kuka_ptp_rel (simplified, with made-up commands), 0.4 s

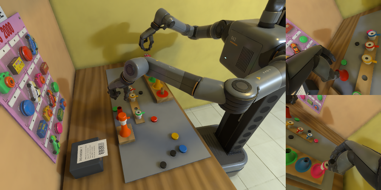R joints 9 68 7 126 59 -84 33, 529 -366 194, 1 0 -100, 100 -1 1, 17, tips 17 28 124, 25 62 124, 6 62 124, -13 42 58. L joints 75 38 -64 73 69 -58 21, 736 44 137, 0 0 -100, -86 52 0, 35, tips 16 -21 123, 26 -73 124, 6 -72 125, -13 -40 66. Torso joints 622. Base. Camera 702 616 626, -10 -75 -65, -99 16 -3

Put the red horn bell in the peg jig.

R: PTP_REL {A1 -0.04, A2 0.00, A3 0.04, A4 0.07, A5 0.00, A6 -0.02, A7 0.03}
R: GRIP(2.3)
R: SET_thumb({thumb_x -0.2, thumb_y -1.4, thumb_z 0.3})
R: SET_middle({middle_x 0.0, middle_y 1.5, middle_z 0.7})
R: SET_ring({ring_x -0.1, ring_y -1.1, ring_z 0.0})
L: PTP_REL {A1 -0.85, A2 -0.49, A3 0.05, A4 -2.88, A5 0.41, A6 1.26, A7 -1.96}
L: GRIP(34.7)
